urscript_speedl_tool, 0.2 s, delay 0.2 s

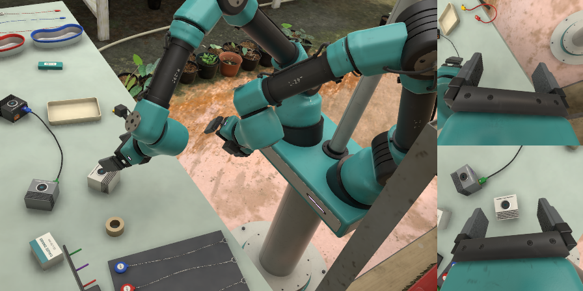R -149 831 782, -70 67 26, 35 0 94, 94. L 133 760 805, -32 76 57, 84 50 -20, 94. Camera 956, 11 70 71, 99 -15 0

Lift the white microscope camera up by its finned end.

speedl(in_tool([-0.015, -0.014, 0.015, 0.00, 0.00, 0.00]), a=5) # right
rq_move(0) # right
speedl(in_tool([0.001, -0.001, 0.002, 0.00, 0.00, 0.00]), a=5) # left
rq_move(0) # left
